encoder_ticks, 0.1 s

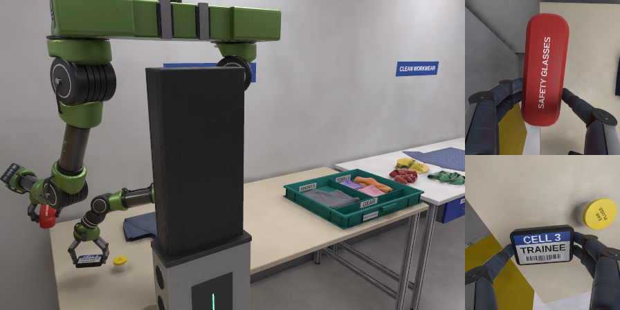R joints -56 16 62 14 -38 159, 375 238 79, 1 2 -100, -36 -93 -2, 86, tips 0 -51 145, 12 52 146, -12 52 147. L joints 24 21 71 44 -97 56, 620 352 183, 34 -4 -94, -11 -99 0, 52, tips 0 34 145, 12 -35 147, -12 -35 146. Torso joints 836. Base. Camera -859 353 815, 82 -50 -28, -52 -86 0
1416,2232,2755,2205,1611,3855,86,0,-51,145,12,52,146,-12,52,147,2319,2287,2855,2546,947,2686,52,0,34,145,12,-35,147,-12,-35,146,836,0,0,2048

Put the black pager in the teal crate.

1445,2168,2891,2244,1554,3798,71,0,-27,144,12,31,146,-12,32,146,2311,2286,2855,2547,940,2680,37,0,8,138,12,-11,140,-12,-11,140,836,0,0,2048
